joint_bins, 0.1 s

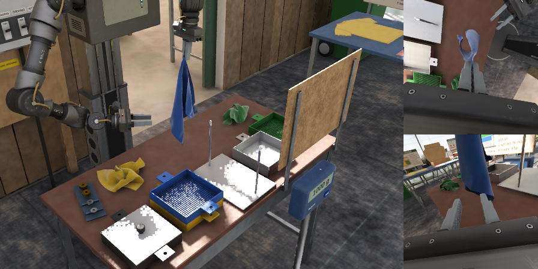R joints 16 41 -99 101 41 12 27, 318 -73 131, 57 82 -9, 82 -57 0, 36. L joints 110 15 -101 122 -67 11 109, 413 56 402, 0 -14 -99, -100 0 0, 2. Torso joints 927. Base. Camera 1512 -998 1049, -58 60 -55, 72 70 1

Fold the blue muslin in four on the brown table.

128 128 128 128 128 128 128 83 128 128 128 128 128 128 128 1 128 128 128 128
